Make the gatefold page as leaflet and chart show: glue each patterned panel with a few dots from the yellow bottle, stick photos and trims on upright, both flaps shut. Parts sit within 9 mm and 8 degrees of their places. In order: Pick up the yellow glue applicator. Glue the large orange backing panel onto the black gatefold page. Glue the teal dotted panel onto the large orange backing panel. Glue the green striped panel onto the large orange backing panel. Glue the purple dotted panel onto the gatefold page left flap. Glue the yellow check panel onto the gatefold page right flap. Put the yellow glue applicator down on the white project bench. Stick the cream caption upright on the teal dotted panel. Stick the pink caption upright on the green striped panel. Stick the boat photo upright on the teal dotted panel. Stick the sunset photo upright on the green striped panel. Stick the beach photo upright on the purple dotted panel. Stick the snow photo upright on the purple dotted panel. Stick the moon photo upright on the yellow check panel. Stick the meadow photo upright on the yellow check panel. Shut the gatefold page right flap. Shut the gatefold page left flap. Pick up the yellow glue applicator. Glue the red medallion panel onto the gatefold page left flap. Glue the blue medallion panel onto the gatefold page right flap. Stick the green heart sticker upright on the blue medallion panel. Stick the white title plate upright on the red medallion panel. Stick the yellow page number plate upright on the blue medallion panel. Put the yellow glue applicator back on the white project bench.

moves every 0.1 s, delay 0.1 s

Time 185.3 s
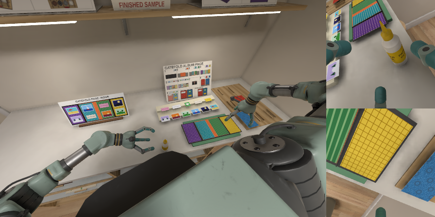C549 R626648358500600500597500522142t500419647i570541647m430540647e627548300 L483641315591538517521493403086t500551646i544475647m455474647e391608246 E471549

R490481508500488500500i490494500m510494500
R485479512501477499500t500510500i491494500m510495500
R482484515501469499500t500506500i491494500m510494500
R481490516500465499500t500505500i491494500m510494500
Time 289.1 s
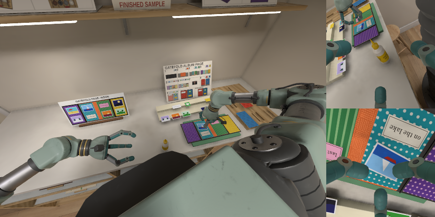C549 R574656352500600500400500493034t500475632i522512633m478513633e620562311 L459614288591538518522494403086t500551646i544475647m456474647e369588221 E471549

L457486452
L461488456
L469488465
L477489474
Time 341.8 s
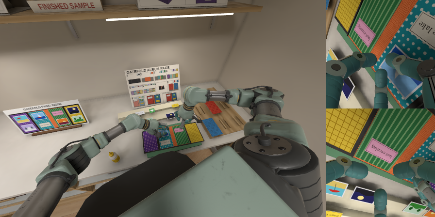C549 R531646345490599497403490477036t500474632i522513633m477513633e603576325 L503656338573567516485537408015t500516647i513493647m486493647e416601274 E471549

L461479490
L457478490
L457479490
L462481491
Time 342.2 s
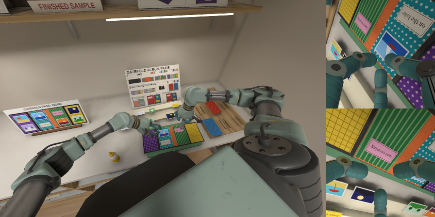C549 R531646345490599497403490477036t500474632i522513633m477513633e603576325 L489649335573567516486537408014t500515647i513493647m486493647e403596269 E471549

L470484492
L482490494
hold
L499498498
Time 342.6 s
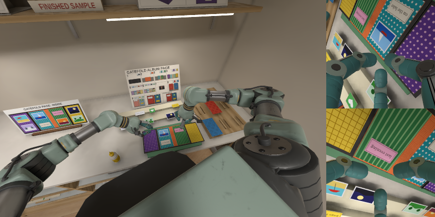C549 R531646345490599497403490477036t500474632i522513633m477513633e603576325 L479645333573567516485537408014t500515647i513493647m486493647e397594266 E471549

hold
hold
hold
Rt500493506i506504506m494504506
Rt500476514i521512514m480512514
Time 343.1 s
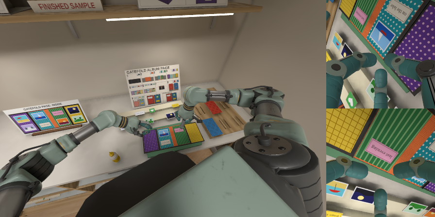C549 R531646345490599497403490477038t500473634i523513634m476513634e603576325 L479645333573567515485537408014t500515647i513493647m486493647e397594266 E471549

Rt500460515i533519515m467519515
Rt500454508i538522508m462522508
hold
Rt500482498i518510498m482511498
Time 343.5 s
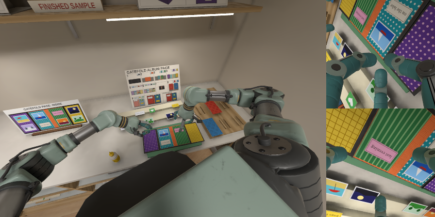C549 R531646345490599497403490477130t500425648i562536649m438536648e603576325 L479645333573567515485537408014t500515647i513493647m486493647e397594266 E471549

Ri509505498
hold
hold
R499494498t500505500i497498500m503498500 L498483498
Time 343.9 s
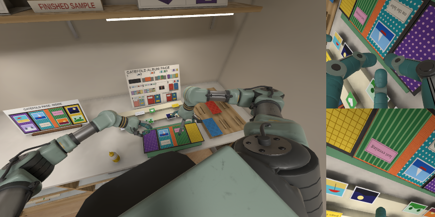C549 R531646345490599497403490477142t500418647i571541647m429541647e603576325 L479645333573567515485537408014t500515647i513493647m486493647e397594266 E471549

R497489499t500513500i490494500m510494500 L497466496e489477504
R493486500500500501500i490494500m510494500 L491446491500498500500
R487486500500500502500t500509499i491495499m509494499 L484438484500496501500
R480488501499499503500t500506499i491495499m509495499 L472439475500494501500
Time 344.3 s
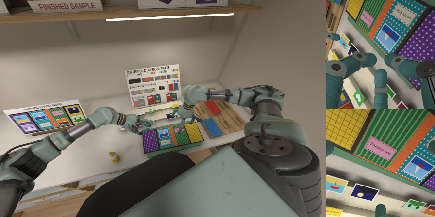C549 R529643345489599497403489477124t500430647i561535647m439536647e602575326 L477632332572567517487537408014t500515647i513493647m486493647e390583265 E471549

R475491502499499504500t500505500i490495500m510494500 L463446465500491501500
R471494503498499505500t500505500i489494500m511494500 L454459457499489501500
R469497504499500505500t500506500i489494500m511494500 L449472452500487500500
R468499504499499506500t500507500i490494500m510494500 L445486449500487500500
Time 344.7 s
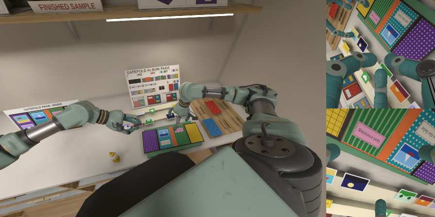C549 R519641347484599495404483476099t500438646i548528647m452528647e596578330 L461613318568568527499537407014t500515647i513493647m486493647e373571250 E471549

R468500504499499506500t500508500i490494500m510494500 L444498448500486500500
R468501504499499506500t500509500i490494500m510494500 L445509449500486499500
R468502504499500506500t500509500i490494500m510494500 L448519450500487499500
R469503504499500506500t500509500i490494500m510494500 L452527455500489499500
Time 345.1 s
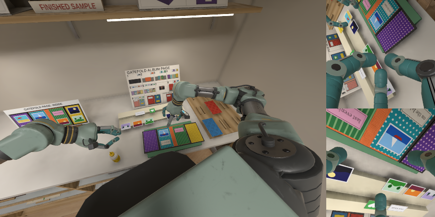C549 R507642349476597493406475476074t500448646i536521647m464521647e589582333 L440615300563568539516537409014t500515647i513493647m486493647e363570220 E471549

R469503504499499505500t500511500i496497500m504497500 L458531461500491499500
R469503504499499505500t500512500i496497500m504497500 L467527469500494499500
R469504505499499505500t500512500i497498500m503498500 L475520477
R470504505498500506500t500502500i495498499m505497499 L486510486
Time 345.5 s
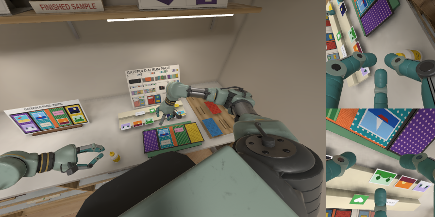C549 R497643351471595492408470475058t500460647i531517647m469517647e580586336 L428625289560567544524537410014t500515647i513493647m486493647e362571200 E471549

R470505505498499506500t500509497i484491495m516491495
R470505504499499506500t500502500i498499500m502499500
R470505504499499506500t500510498i491495497m509495497
R470506504499500506500t500500501i507504502m493505502
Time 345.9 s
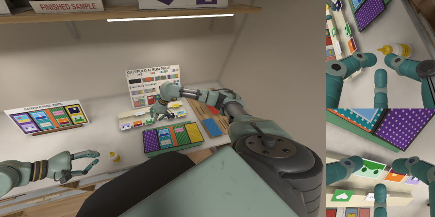C549 R485645352464593489411463475040t500467646i522513645m478512645e572591337 L425627287560567544525537410014t500515647i513493647m486493647e362570198 E471549

R471506504499500505500t500499501m494504502e474516499
R472507503499500505500e475515499
R474507503500499505500e476514498
R477509503500499504500
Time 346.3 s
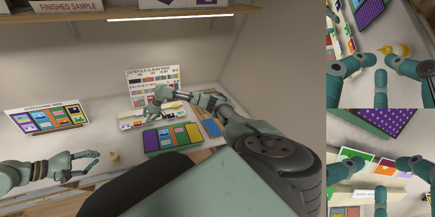C549 R474648354459590487413457476048t500467646i527516646m472516647e564596336 L425626287560567544524537410014t500515647i513493647m486493647e363570198 E471549

R481509503500500503500
R486511502
R491511501500500501500
R495511500
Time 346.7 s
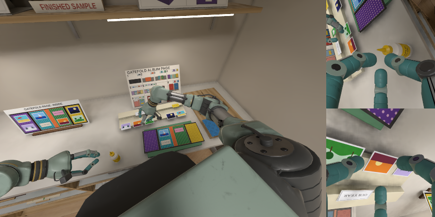C549 R467652355456589487415454475049t500467647i528516646m472516647e558599335 L425626287560567544524537410014t500515647i513493647m486493647e363570198 E471549

R498509500
hold
R500501499
R501499499
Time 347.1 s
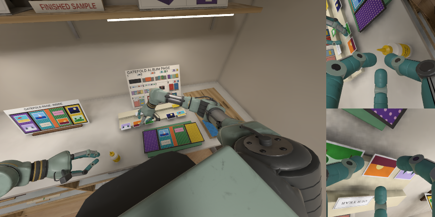C549 R466655355455589487415454475049t500467647i528516646m472516647e557600335 L425626287560567544524537410014t500515647i513493647m486493647e363570198 E471549

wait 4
R502498500 L502498501
hold
hold
hold
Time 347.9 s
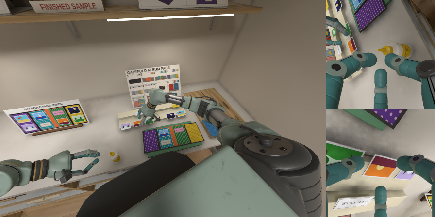C549 R466655356456589487415454475049t500467647i528516646m472516647e557600335 L426626287560567544524537410014t500515647i513493647m486493647e363570198 E471549

hold
R495505497
R489512495500500501500
R487515494
R489513496
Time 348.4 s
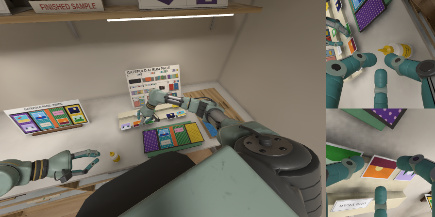C549 R463658355455588487415453475049t500467647i528516646m472516647e554602334 L426626287560567544524537410014t500515647i513493647m486493647e362570198 E471549

R491510496
R492509497
R492507497 L502499499
R493505498t500503500i498499500m502499499
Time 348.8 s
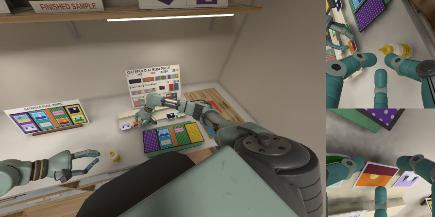C549 R459662354455588486415453475049t500468646i528516646m472516647e550604333 L426626287560567544524537410014t500515647i513493647m486493647e363570198 E471549

R497501498t500503499i497498499m505497498
R501498499t500504499i495497499m507496498
R502496500t500505498i495497498m506496498
R502495500t500504499i497498499m503498499
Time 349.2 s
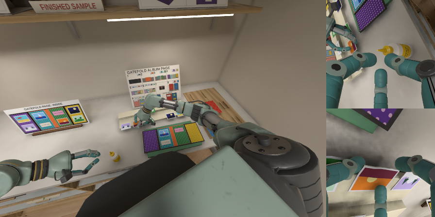C549 R459663353455588487415453475041t500470646i524514645m477513645e549605332 L426626287560567544524537410014t500515647i513493647m486493647e363570198 E471549

R502495500t500503499i497498499m503498499
R502495500t500502500i499499500m501499500
R502496501t500502500i498499500m502499500
R502496501
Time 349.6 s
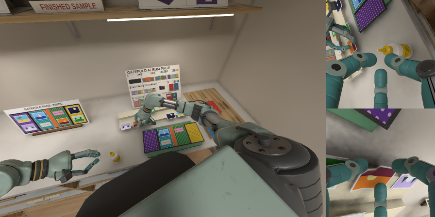C549 R459662353455588487415453475033t500473645i521512644m480511644e550604333 L426626287560567544525537410014t500515647i513493647m486493647e363570198 E471549

R502496501t500502500i498499500m502499500
R502496501t500502500
Rt500502500i498499500m502499500
R502497502t500502500
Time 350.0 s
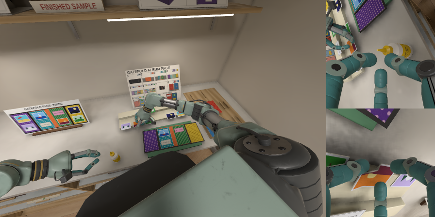C549 R459661354455588487415453475030t500475645i520511644m481511644e550604333 L426626287560567544525537410014t500515647i513493647m486493647e363570198 E471549

R503498502t500502500i498499500m502499500
R504499502t500502500
R504500502t500502500i498499500m502499500
R505500502t500502500
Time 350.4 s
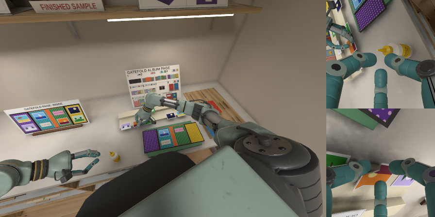C549 R460661354455588487415453475025t500478645i518510644m483509644e551604333 L426626287560567544525537410014t500515647i513493647m486493647e363570198 E471549

R505500502t500502500i498499500m502499500
R505500500t500503499i497498499m503498499
R503500499t500503499i497498499
Ri498499500m502499500
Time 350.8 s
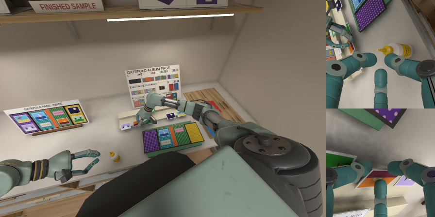C549 R461662355455588487415453475020t500480645i515509644m486508644e552604333 L426626287560567544524537410014t500515647i513493647m486493647e363570198 E471549

R501499499t500500501i501501501m499501501
R501498499i501501501m499501501
R501492500
R501485500t500501500
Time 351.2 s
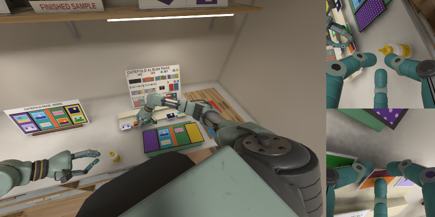C549 R461661355455588487415453475019t500481646i515509645m486508644e552604333 L426626287560567544524537410014t500515647i513493647m486493647e363570198 E471549

R501476500i499500500m501499500
R501469499
R501464499t500501500i499499500
R501465499t500502500i498499500m502499500
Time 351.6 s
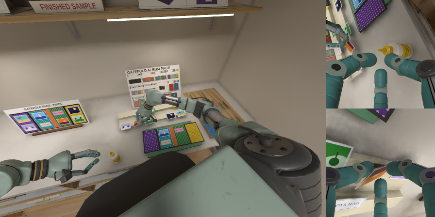C549 R461653355455588487415453475018t500482646i515509645m486508645e553599336 L426626287560567544524537410014t500515647i513493647m486493647e363570198 E471549

R502476499t500502499i498498499m502499499
Rt500503499i497498499m503498499
Rt500503499i497498499m503498499
Rt500501500i498499500m502499500
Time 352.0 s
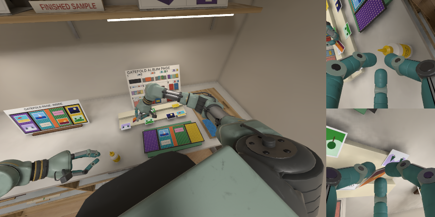C549 R461645355455588487415453475012t500484645i512507644m489506644e554596338 L426626287560567544524537410014t500515647i513493647m486493647e363570198 E471549

Rt500499501i501500501m499501501
Rt500499501i501501501m499501501
Rt500501500
R506492497t500504498i496498498m504497498
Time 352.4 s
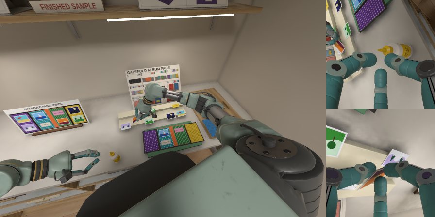C549 R461646355455588487415453475012t500484645i512507645m489506644e554596338 L426626287560567544524537410014t500515647i513493647m486493647e363570198 E471549

R514482494500500501500t500507497i492495496m508495496
R531478488500501502500t500504498i494497497m505497497
R547481481499502503500i496498499m503498499
R560489475499502504500t500503499i496498498m504498498
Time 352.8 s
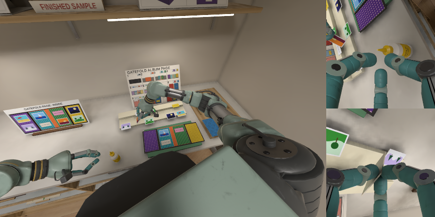C549 R468640352454588487416452476002t500489644i507505642m493504642e566593337 L426626287560567544525537410014t500515647i513493647m486493647e363570198 E471549

R565493473499502505500t500505498i494496497m506497497
R566498472499502505500t500507497i492495495m508496495
R566499473498502504500t500508496i491494494m510495494
R565501473498502504500t500509495i489494493m511494493
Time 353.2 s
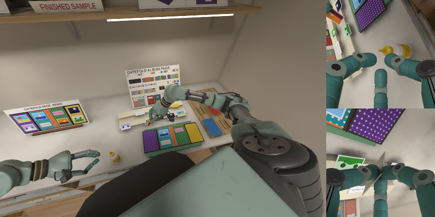C549 R493638341448584488418446479000t500490643i506504642m494504642e591589328 L426626287560567544524537410014t500515647i513493647m486493647e362570198 E471549

R565502473498502504500
R564503472499501504500t500510495i488493492m512493492
R564504473499501504500
R561507474499501504500t500510495i487492492m513493492
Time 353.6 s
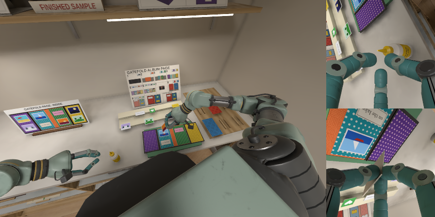C549 R514639333444582488420442482000t500490643i506504642m495503642e614575315 L426626287560567544524537410014t500515647i513493647m486493647e362570198 E471549

R556511477498502504500t500510495
R542516482t500511494i487492491m513492491
R527520489m514492491
R513516494500500501500
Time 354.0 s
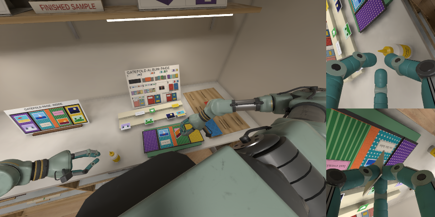C549 R532644326440579488423439484000t500491644i506504643m495503643e623561308 L425626287560567544524537410014t500515647i513493647m486493647e362571199 E471549

hold
Ri486492491
R500499499t500512494
hold
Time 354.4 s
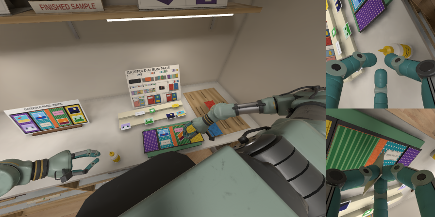C549 R534647325439579487423438484000t500490644i506503643m495503643e623561307 L425626287560567544524537410014t500515647i513493647m486493647e362570199 E471549

hold
hold
Rt500512493m515491490
R498499499
hold
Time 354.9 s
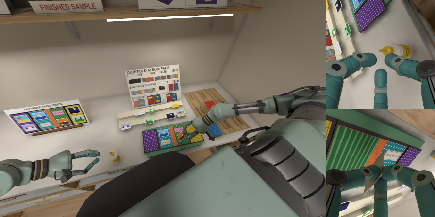C549 R534647325440579487423438484000t500491644i506504643m495503643e623562307 L425626287560567544524537410014t500515647i513493647m486493647e362570199 E471549

Ri485491490
hold
hold
R502507497506500500500t500511494i487493491m513492491
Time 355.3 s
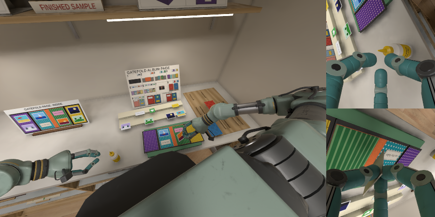C549 R534647325440579487423438484000t500491644i506503643m495503643e623562308 L425626287560567544524537410014t500515647i513493647m486493647e362570199 E471549

R503515496511500500500t500508496i490494494m510494494
R502518495510500500500t500507497i493496495m507496495
R501515496505500499500t500505498i494497497m506497497
R502511498503500492500t500505498i495497497m505497497
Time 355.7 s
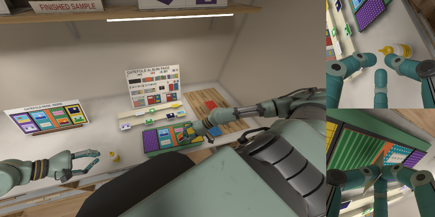C549 R534653324440579495423440478000t500490645i506504644m495503644e623564307 L425626287560567544524537410014t500515647i513493647m486493647e362570199 E471549

R504509499503500485500t500504498i496498498m504498498
R503507500504500480500i497498498m503498498
R502507501505501478500t500503498
R501508500505501477500
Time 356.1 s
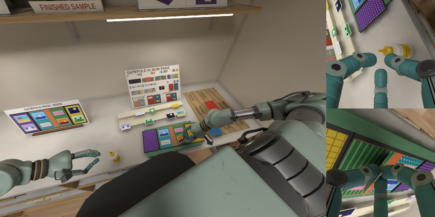C549 R536657324455589498414456476000t500490645i507504644m494504644e621570308 L425626287560567544524537410014t500515647i513493647m486493647e362570199 E471549

R500509500505501477500t500503499i498498499m502498499
R499510499505500477500
R498511499505500479500
R498508499504500485500i497498499m503498499
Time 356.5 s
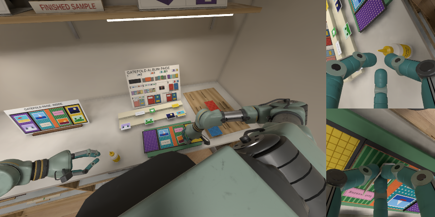C549 R536661324482598504405483474001t500490645i507504644m494504644e613584312 L425626287560567544524537410014t500515647i513493647m486493647e362570199 E471549

Rt500503499i498499499m502499499
R500501499t500501500i499500500m501500500
Rt500499500i501500500m499500500
Rt500498500i502501500m498501500
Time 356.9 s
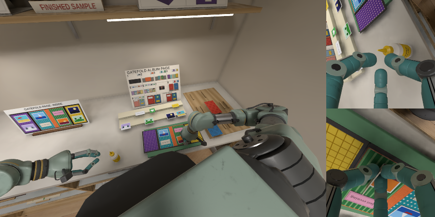C549 R536662324491599507404493474002t500489646i507505645m494504645e610588314 L426626287560567544524537410014t500515647i513493647m486493647e362570199 E471549

hold
R500499499
hold
Rt500501499
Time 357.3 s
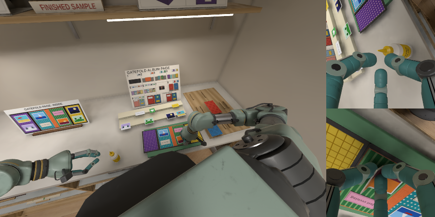C549 R536663324491599507404493474006t500486646i509505645m492505644e609588314 L425626287560567544524537410014t500515647i513493647m486493647e362570199 E471549

hold
hold
Rt500501499
Rm499500500
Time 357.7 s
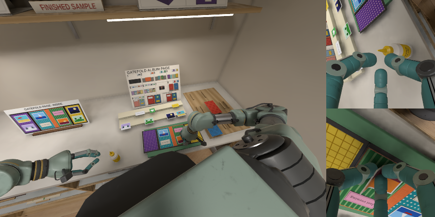C549 R536662324491599507404493474006t500487646i509506645m492505644e609588314 L426626287560567544524537410014t500515647i513493647m486493647e362570199 E471549

R501500499
hold
hold
R501499499i501499500m499499500
